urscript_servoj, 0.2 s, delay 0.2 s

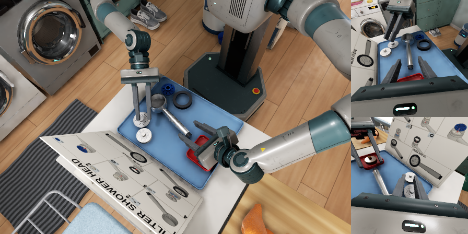R joints 79 27 -82 112 -138 52 49, 685 82 72, 58 62 -53, 73 -68 0, 28. L joints -62 130 38 90 -6 57 -103, 611 236 66, -7 -82 -58, -100 8 0, 60. Torso joints 532. Base. Camera 836 433 806, -28 -33 -90, -70 71 -4
servoj([1.3791, 0.4747, -1.4229, 1.9475, -2.4039, 0.9045, 0.8470]) # right
rq_move(199) # right
servoj([-1.0740, 2.2717, 0.6689, 1.5666, -0.0965, 1.0009, -1.7935]) # left
rq_move(136) # left
set_torso([0.532])
set_base([0.000, 0.000, 0.0000])

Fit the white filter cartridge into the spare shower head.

servoj([1.3748, 0.4908, -1.4238, 1.9507, -2.4052, 0.8980, 0.8443]) # right
servoj([-1.0751, 2.2708, 0.6699, 1.5673, -0.0956, 0.9976, -1.7943]) # left
set_base([0.000, 0.000, -0.0002])
